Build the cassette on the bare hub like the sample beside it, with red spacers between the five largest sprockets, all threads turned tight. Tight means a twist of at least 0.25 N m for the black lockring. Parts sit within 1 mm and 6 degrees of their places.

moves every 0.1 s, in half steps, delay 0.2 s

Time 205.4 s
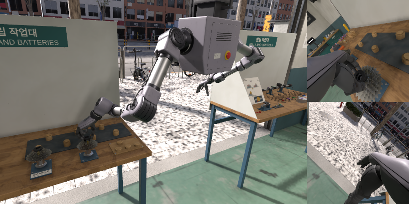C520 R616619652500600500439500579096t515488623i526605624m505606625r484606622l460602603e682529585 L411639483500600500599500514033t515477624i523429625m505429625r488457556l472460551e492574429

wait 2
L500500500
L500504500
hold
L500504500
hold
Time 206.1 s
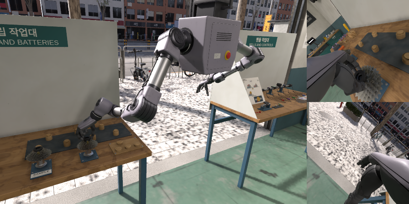C520 R616619652500600500439500579096t515488623i526605624m505606625r484606622l460602603e682529585 L411640483500600500599500514033t515477624i523429625m505429625r488457556l472460551e493574429

L500502500
L500502500
L500504500
hold
L500502500
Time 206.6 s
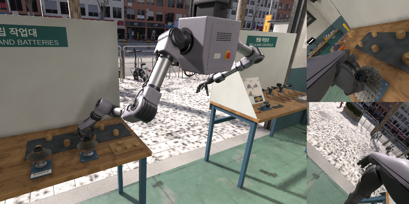C520 R616619652500600500439500579096t515488623i526605624m505606625r484606622l460602603e682529585 L410641483500600500599500514033t515477624i523429625m505429625r488457556l472460551e493575430

L500500500
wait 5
Lt501491498i500504499m500505499
Lt500499500i500501500m500501500
Lt500501500i500499500m500499500
hold
Lt500501500i500499500m500499500
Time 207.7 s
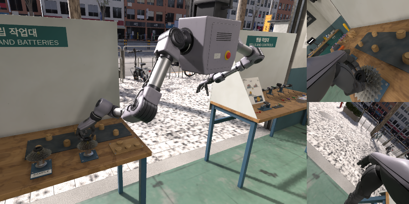C520 R616619652500600500439500579096t515488623i526605624m505606625r484606622l460602603e682529585 L410641483500600500599500514035t515479624i523428625m505428626r488457556l472460551e493575430

Li500499500m500499500
Lt500503500i500497500m500496500
hold
Lm500496500
Lm500499500r500501503l500501503
L500498500r500501505l501502505
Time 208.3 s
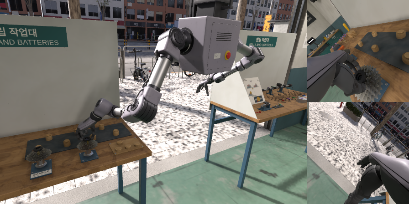C520 R616619652500600500439500579096t515488623i526605624m505606625r484606622l460602603e682529585 L410641483500600500599500514042t515482624i523425625m505424625r488457556l472460551e493575430

L500496497m500501500r500501505l501502506
L500498497500486500500r500501506l500501505
L499500498500462500500r500501505l500501504
L500500503500438500500r500501504
L500500503500418500500
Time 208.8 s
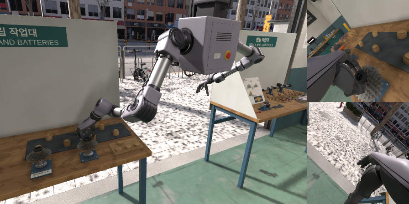C520 R616619652500600500439500579096t515488623i526605624m505606625r484606622l460602603e682529585 L410640482500600500598500522043t515482624i523424625m505424625r489459563l473462558e493576432

L500500500500404500500
L500500500497400500500r500500501
L498498501497410500500t500496500i500503500m500504500
L500498503497426500500t500493500i499507500m500507500
L500500500499450498500t500490500i499510500m500510500
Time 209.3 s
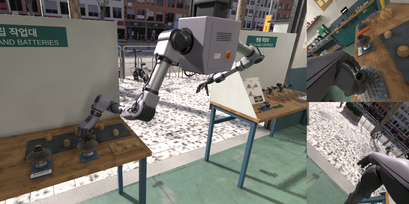C520 R616619652500600500439500579096t515488623i526605624m505606625r484606622l460602603e682529585 L410640482500600500553500585043t515482624i523424625m505424625r489460566l473463559e488584456

L500500500500476500500i500505500
Lt502495499i500502499m500503499r500500499
Lt503487497i500504498m500504497r500500497l500500498
L501502502499514498500t503482495i499507498m500507496
L500500500500538500500i499508498r500500497l500500497
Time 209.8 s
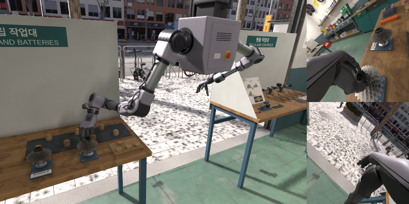C520 R616619652500600500439500579096t515488623i526605624m505606625r484606622l460602603e682529585 L410640482499600500525500597035t514479625i523428626m505429626r489460566l473463559e485584462

L500500500500562500500t501483496i499511498m500510497r500500497
L499500498500584500500l500500498
L499500498500598500500r500500497l500500498
L500500500500602500500
L500500500501602502500i499509498r500499497l500500498
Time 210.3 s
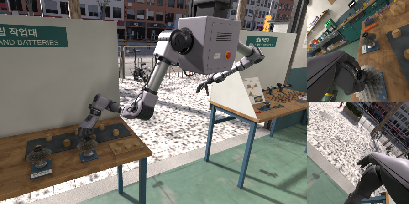C520 R616619652500600500439500579096t515488623i526605624m505606625r484606622l460602603e682529585 L410640482500600500569500572033t515477624i523429625m505429625r489460561l473463556e492583446

L500500500503602500500
L500500500502602499500r500499498l500499498
L500500500502600499500
L500500500502598499500r500499498l500499498
L500500500503592500500
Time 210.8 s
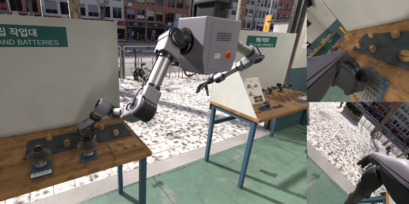C520 R616619652500600500439500579096t515488623i526605624m505606625r484606622l460602603e682529585 L410640482500600499599500486033t515477624i523429625m505429625r488459557l473462553e489566421

L500498500503582500500
L500498500500574500500m500509498r500499500l500499499
L500500500500566500500
L500500500500560500500
L499500498499560498500
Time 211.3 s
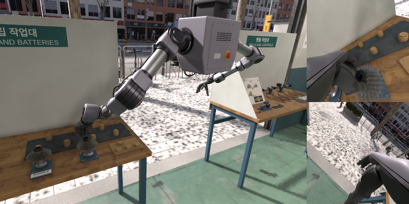C520 R616619652500600500439500579096t515488623i526605624m505606625r484606622l460602603e682529585 L410640482499600499562500421033t515477624i523429625m505429625r488457556l473461551e477551416

L500500500499560498500
L500500500499562498500
L500500500499570498500
L501500502500584497500
L501500502500598497500
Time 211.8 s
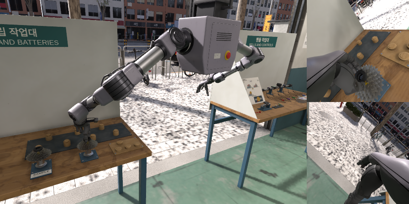C520 R616619652500600500439500579096t515488623i526605624m505606625r484606622l460602603e682529585 L410640482499600499510499401033t516477624i523429625m505430625r488457556l472461551e468549423

L501500502499602498500
L501500502499596498500
L501500502499580498500
L501500502496558498500
L501500502496528498500
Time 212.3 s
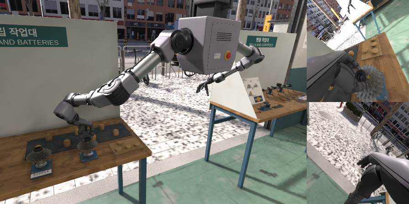C520 R616619652500600500439500579096t515488623i526605624m505606625r484606622l460602603e682529585 L410640482499600501432500426033t516477624i523429625m505430626r488457556l472461551e462562447

hold
hold
hold
Lt499490498i500505499m500504498
Lt500499500i500501500m500501500
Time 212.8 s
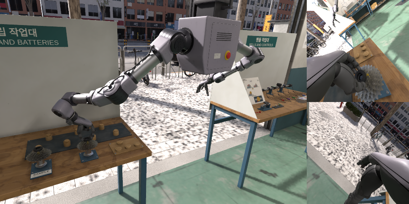C520 R616619652500600500439500579096t515488623i526605624m505606625r484606622l460602603e682529585 L410640482500600500420500440033t516477624i523429625m505430626r488457556l472461551e460563452

Lt500501500i500499500m500499500
hold
Lt500500499i500499500m500499500
Lt500501500i500499500m500499500
Lt500503500i500496500m500496500
Lt500503500
Li500498500m500497500r500501501l500500501
Lt500501500r500502505l500501504
Lt499500500r500501505
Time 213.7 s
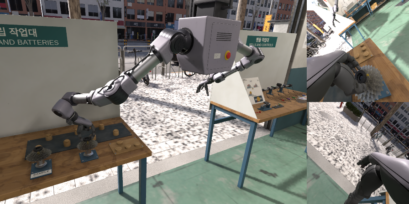C520 R616619652500600500439500579096t515488623i526605624m505606625r484606622l460602603e682529585 L410640482500600500420500440043t516483624i523424625m505425626r488457556l472461551e460563452

Lt499499500r500501505l500501505
L500500500500488500500r500501505l500501505
L500500500500466500500r500501504
L500500497500440500500r500501503
L500500497500416500500l500500501
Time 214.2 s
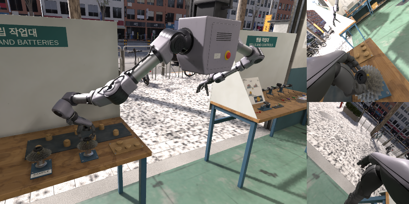C520 R616619653500600500439500579096t515488623i526605624m505606625r484606622l460602603e682529585 L410640483500600500424500435043t515482624i523424625m505424626r489459564l473462558e461562448

L502500499501404502500r500500501
L502500499501400502500
L502500499503404500500
L500500500503420500500
L501500502503432500500
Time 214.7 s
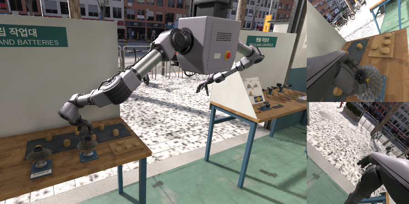C520 R616619652500600500439500579096t515488623i526605624m505606625r484606622l460602603e682529585 L410640482500600498494498400043t515482624i523424625m505424626r489460566l473462559e468550423

L501500502501436502500
L503500500501438502500
L502498503501440502500
L501498502501440502500
L498500501501434502500
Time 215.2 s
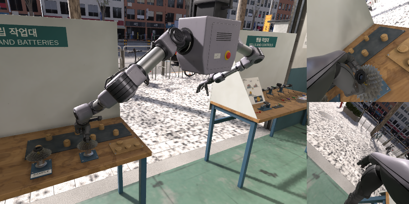C520 R616619652500600500439500579096t515488623i526605624m505606625r484606622l460602603e682529585 L410640482501600499553499415043t515482624i523424625m505424626r489460566l473462559e476551416

L500502500500424503500
L501502502500418503500
L500500503500408503500
L498500501498400501500
L498500501498398501500
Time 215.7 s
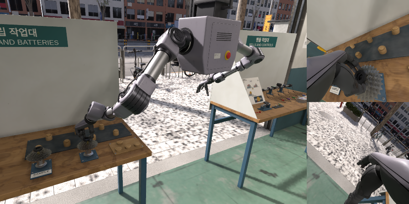C520 R616619652500600500439500579096t515488623i526605624m505606625r484606622l460602603e682529585 L411640482501600500594500467043t515482624i523424625m505424626r489460566l473462559e489565421

L500500500498400501500
L500500500500396500500
L501502502500396500500
L500502500497398500500
L501500502496406498500t500497500i500503500m500504500
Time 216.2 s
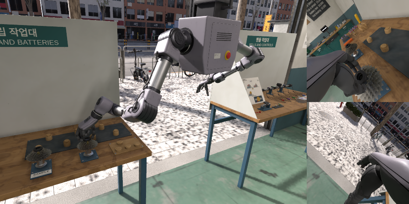C520 R616619652500600500439500579096t515488623i526605624m505606625r484606622l460602603e682529585 L410640482500600501582500557043t515482624i523424625m505424626r489460566l473462559e492582444

L501498502498420497500t500494500i499506500m500507500
L500500500499444498500t500491500i499509500m500510500
L500502500499470498500t500489500i500501500m500501499
Lt501496499i500501499m500503498
Lt502489497i500504498m500506497r500500498l500500498
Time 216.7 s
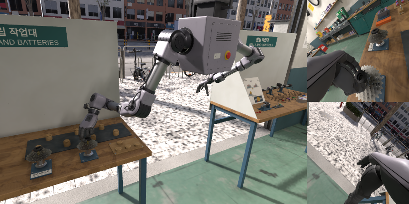C520 R616619652500600500439500579096t515488623i526605624m505606625r484606622l460602603e682529585 L410640482499600500526500597035t514479625i523429626m505429626r489460566l473462559e485584462

L502500499500510500500t503485496i499510498m500511497r500500497
L502500499500532500500t503484496l500500497
L500500500500558500500t502484496r500500497
L500500500500582500500r500500497l500500498
L500500500500596500500l500500498
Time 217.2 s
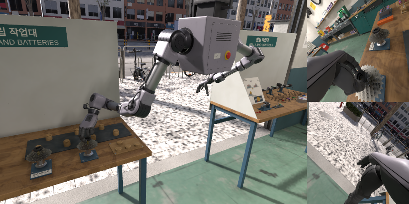C520 R616619652500600500439500579096t515488623i526605624m505606625r484606622l460602603e682529585 L410640482500600500540500592033t516477624i523428625m505429625r489460563l473462557e488584456

L500500500500602500500r500500497l500500498
L500500500501602502500
L500500500503600500500t500484496r500499497l500499498
L500500500502602499500
L500500500502600499500
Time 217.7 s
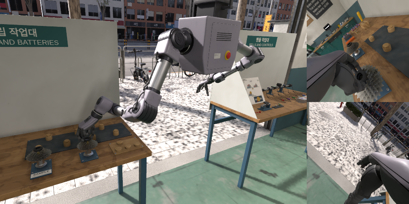C520 R616619652500600500439500579096t515488623i526605624m505606625r484606622l460602603e682529585 L410640482500600499596500527033t516477624i523428625m505429625r489460559l473462554e493575430

L501500502502600499500r500499498l500499498
L501500502502592499500
L500500500502586499500
L500500500503574500500
L500500500502566499500
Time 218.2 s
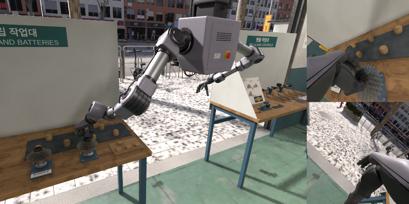C520 R616619652500600500439500579096t515488623i526605624m505606625r484606622l460602603e682529585 L410640482500600499581499442033t514477624i523428625m505429626r488458556l472461551e482556416

L500500500499560498500
L500500500499560498500
L500500500499562498500
L500500500500564500500
L501500502500570500500
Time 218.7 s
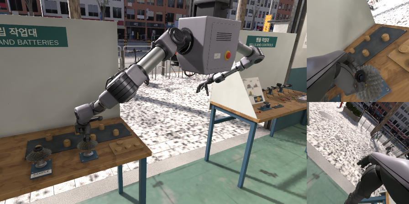C520 R616619652500600500439500579096t515488623i526605624m505606625r484606622l460602603e682529585 L410640482500600499535500406033t515477624i523429625m505429625r488458556l472461551e470547419

L501500502499584498500
L501500502500598497500
L501500502500602497500
L501500502498596497500
L501500502496580498500
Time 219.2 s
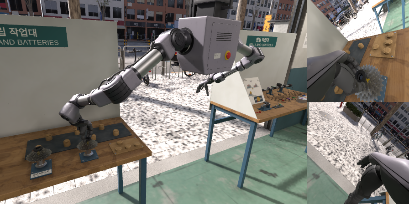C520 R616619652500600500439500579096t515488623i526605624m505606625r484606622l460602603e682529585 L410640482499600501461500408033t515477624i523429625m505430625r488458556l472461551e464558436

L502498503496560498500
L502498503499532498500
L501500502
hold
hold
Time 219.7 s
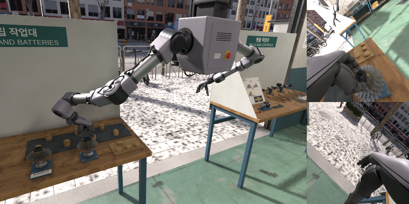C520 R616619652500600500439500579096t515488623i526605624m505606625r484606622l460602603e682529585 L410640482499600501420500440033t515478624i523429625m505430625r488458556l472461551e460563452

Lt500490498i500505499m500505499l500499500
Lt500498500i500501500m500501500l500499500
Lt500501500i500499500m500499500l500501500
Ll500501500
Li500499500m500499500
Lt500500499i500498500m500499500
Lt500502500i500497500m500497500
Lt500503500
hold
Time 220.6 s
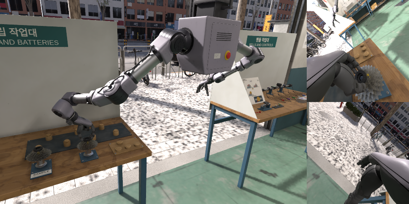C520 R616619652500600500439500579096t515488623i526605624m505606625r484606622l460602603e682529585 L410640483500600500420500440038t516481624i523427625m505428626r488458556l473461551e460563452

Lt500501500m500498500r500501502l500500502
Lt500499500r500501505l500501505
Lr500501505l500501506
L500500500498490501500r500501506l500501505
L500500500498468501500r500501505l500500504
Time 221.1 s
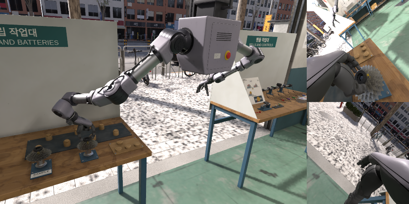C520 R616619652500600500439500579096t515488623i526605624m505606625r484606622l460602603e682529585 L410640483500600500420500440042t516482624i523425625m505425626r488459560l473462555e460563452

L500500497500442500500r500501505
L500500497500418500500
L500500497502402499500
L502500499503398500500
L502500499501404502500
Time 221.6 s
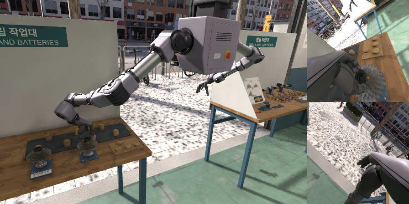C520 R616619652500600500439500579096t515488623i526605624m505606625r484606622l460602603e682529585 L410640482500600499466499406042t516482624i523425625m505424626r489460566l473462559e465557433

L502500499501418502500
L501500502503428500500
L501500502503436500500
L501500502501438502500
L501498502501440502500
